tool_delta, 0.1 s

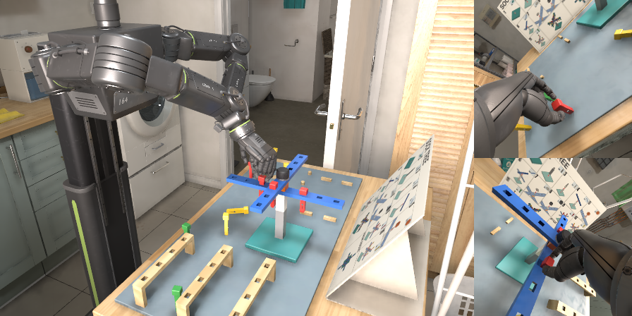R 57 446 835, -3 100 1, 87 3 -49, 6, tips 14 26 104, 13 52 105, 6 37 52, -9 36 47, -18 35 43. L 40 561 1164, 0 100 0, -89 0 46, 15, tips 13 -20 104, 13 -59 105, 6 -36 62, -9 -34 55, -18 -32 50. Base. Camera 1476, -1 43 91, 100 2 0

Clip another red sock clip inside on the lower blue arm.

R500501510500500500494t501511497i502489496m500500500r500500500l500500500 L500500500500500500501t500500500i500501500m500500500r500500500l500500500 B500500500
